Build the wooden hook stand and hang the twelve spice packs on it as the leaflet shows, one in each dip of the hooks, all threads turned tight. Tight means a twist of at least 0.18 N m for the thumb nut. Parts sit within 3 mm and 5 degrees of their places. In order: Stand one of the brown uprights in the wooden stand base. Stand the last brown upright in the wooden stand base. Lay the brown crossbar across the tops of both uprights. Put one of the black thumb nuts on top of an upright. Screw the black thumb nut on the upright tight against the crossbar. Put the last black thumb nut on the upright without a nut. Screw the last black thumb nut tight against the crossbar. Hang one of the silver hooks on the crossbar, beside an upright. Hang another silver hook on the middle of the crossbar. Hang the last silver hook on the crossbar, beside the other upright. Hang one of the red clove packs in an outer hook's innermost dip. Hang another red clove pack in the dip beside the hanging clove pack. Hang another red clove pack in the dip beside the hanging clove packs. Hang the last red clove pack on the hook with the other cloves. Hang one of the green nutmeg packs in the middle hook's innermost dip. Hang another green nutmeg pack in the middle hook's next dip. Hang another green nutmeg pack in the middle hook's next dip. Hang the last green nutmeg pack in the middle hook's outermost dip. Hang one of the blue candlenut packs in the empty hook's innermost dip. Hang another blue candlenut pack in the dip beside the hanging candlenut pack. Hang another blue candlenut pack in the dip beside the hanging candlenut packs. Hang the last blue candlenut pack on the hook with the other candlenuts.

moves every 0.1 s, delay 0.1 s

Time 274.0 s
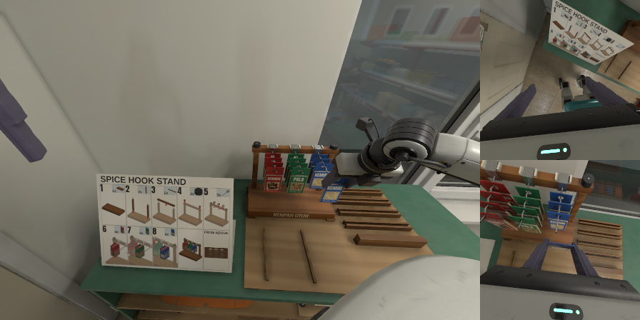C536 R574600349504587549600499494058e630549269 L424533286500600500587500549128e405483215 E470536

hold
hold
hold
hold
R500500504
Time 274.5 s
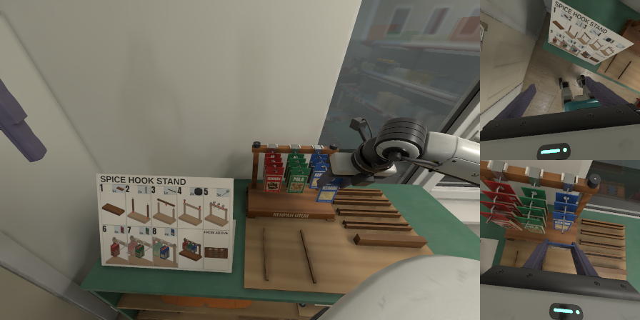C536 R572600349503587548600500494058e630549272 L424533286500600500587500549128e405483215 E470536

R501501509
R501502516
R501502521
R501504520
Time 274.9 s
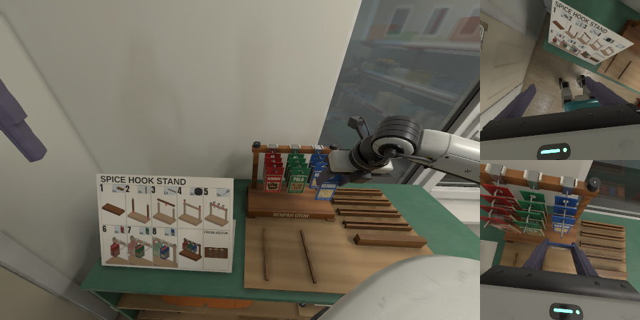C536 R572600352503588548600500494058e629548274 L424533286500600500587500549128e405483216 E470536

R500505516
R501504511501500500500
R500503507501500500510
R500502503500500500509
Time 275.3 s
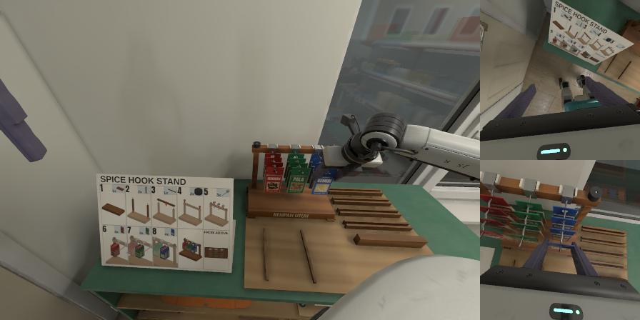C536 R573602360503587548600500494058e628547279 L424533286500600500587500549128e405483215 E470536

R500501501
hold
hold
hold
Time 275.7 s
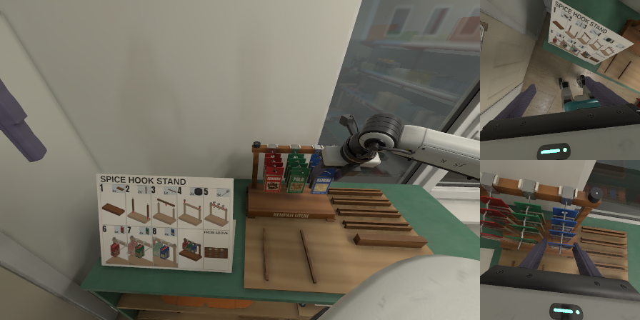C536 R573603361503587548600500494067e628547280 L424533286500600500587500549128e405483215 E470536

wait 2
R500495498
R500487495
R500475490
R501466486
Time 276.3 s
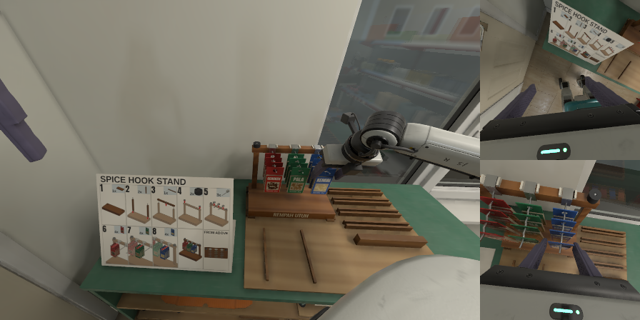C536 R572600360503587548600500494067e628547279 L424533286500600500587500549128e405483215 E470536

R506462484e503506492
R513464483e502509491
R523471484
R529479486
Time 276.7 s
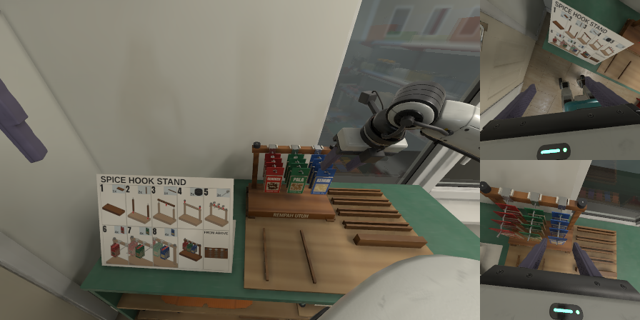C536 R574586354503587549600500494067e629550276 L424533286500600500587500549128e405484216 E470536

R525486489
R515492494
R507496498
hold
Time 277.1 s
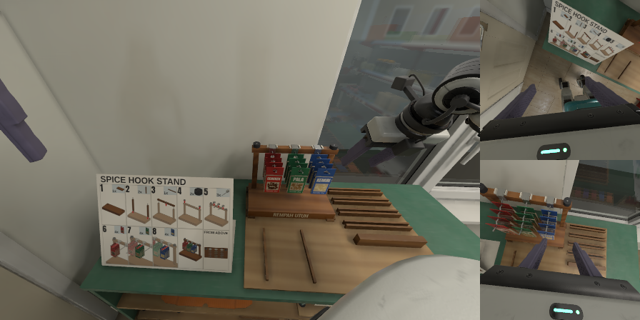C536 R585577349502587549600500494067e630552268 L424533286500600500587500549128e405483216 E470536

hold
hold
hold
hold
